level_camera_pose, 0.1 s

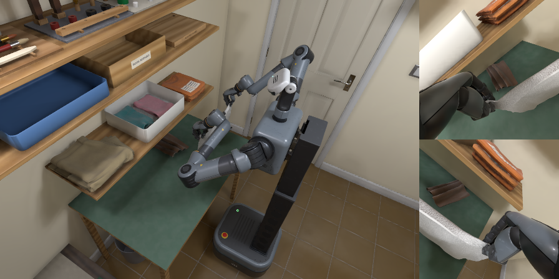R 199 1083 1422, 7 100 -3, -87 7 48, 0, tips 16 33 123, 24 49 124, 6 49 125, -13 48 121. L 22 1081 1103, 6 100 -3, 87 -7 -49, 0, tips 17 -40 123, 24 -57 125, 6 -57 125, -13 -49 121. Base. Camera 1365, 5 71 70, 100 -7 0
R550771605507600497413507548000t500500500i500500500m500500500r500500500 L506770526506600497587493451000t500500500i500500500m500500500r500500500 B500500500

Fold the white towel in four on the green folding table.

R550768605t504531487i498479490m500489494 L506768526506600497587493451000t505469484i498520491m500511494
